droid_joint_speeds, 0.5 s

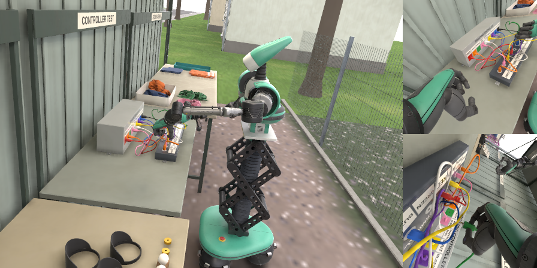R joints 18 34 -47 116 -20 -26 -26, 521 -28 974, 97 -9 -21, 11 99 8, 3, tips 19 34 106, 18 58 108, 7 46 62, -10 44 56, -23 42 50. L joints 118 78 -122 81 132 -60 -35, 488 407 1037, -16 -27 -95, -86 51 0, 12, tips 18 -28 107, 18 -66 108, 6 -44 74, -10 -40 66, -21 -39 60. Torso joints 314. Base. Camera 332 1860 1646, -1 -93 -36, -99 -4 13

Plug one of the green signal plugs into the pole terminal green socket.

[0.00, 0.12, 0.00, 0.03, 0.16, 0.00, 0.04, 1.00, 0.000, 0.000, 0.000, 0.000, 0.000, 0.000, 0.000, 0.000, 0.000, 0.000, 0.000, 0.000, 0.000, 0.000, 0.000, 0.00, 0.00, 0.00, 0.00, 0.00, 0.00, 0.00, 0.87, 0.000, 0.000, 0.000, 0.000, 0.000, 0.000, 0.000, 0.000, 0.000, 0.000, 0.000, 0.000, 0.000, 0.000, 0.000, 0.000, 0.000, 0.000, 0.000]
